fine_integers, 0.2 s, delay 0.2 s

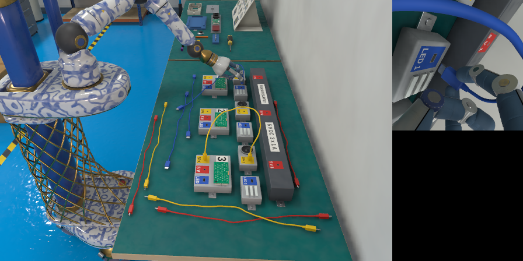R 700 225 79, 83 0 -56, 56 0 83, 20, tips 0 28 101, 13 0 145, -13 0 145. Base. Camera 583 -1094 780, -6 79 -61, 100 6 -2
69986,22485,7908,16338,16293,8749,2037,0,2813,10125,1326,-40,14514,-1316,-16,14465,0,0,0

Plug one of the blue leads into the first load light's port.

69780,22754,6528,15671,16064,9524,545,0,2804,10133,-320,-208,13713,356,-164,13658,19,-7,1
